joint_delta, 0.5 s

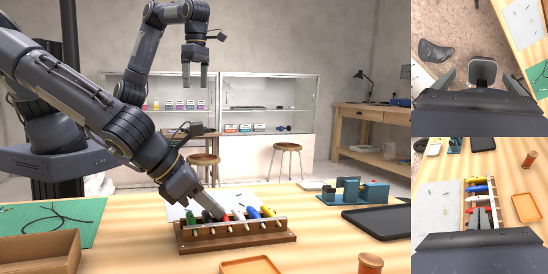R joints 38 55 32 78 -10 22 -60, 666 -269 48, 57 42 -71, 60 -80 0, 3. L joints -30 23 -2 86 -17 81 32, 437 84 291, 0 0 -100, 0 -100 0, 110. Torso joints 497. Camera 858 -730 284, -42 89 -18, 90 43 1

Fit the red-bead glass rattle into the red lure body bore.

R501487502506503506504511
